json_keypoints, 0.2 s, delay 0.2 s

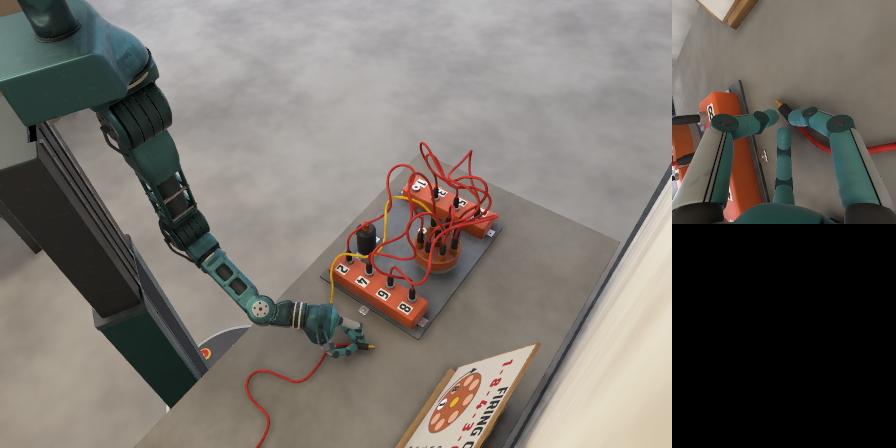R 346 -296 38, 58 -33 -74, -65 36 -67, 15, tips 0 -17 150, 13 8 149, -13 8 150. Base. Camera 149 -841 1180, 20 61 -77, 91 -40 -8
{"arm": {"points": [275.8, -257.0, 127.7, 357.2, -302.4, 50.1, 334.3, -289.6, 26.7], "thumb": [0.0, -16.7, 150.3], "index": [13.4, 7.8, 149.4], "middle": [-13.3, 7.7, 149.6]}, "base": [0.0, 0.0, 0.000]}

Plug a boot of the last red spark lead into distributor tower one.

{"arm": {"points": [285.7, -262.5, 107.2, 370.2, -310.4, 33.2, 341.0, -293.9, 3.0], "thumb": [0.0, -20.7, 152.5], "index": [18.1, 10.6, 152.4], "middle": [-18.1, 10.5, 152.6]}, "base": [0.1, 0.0, 0.000]}
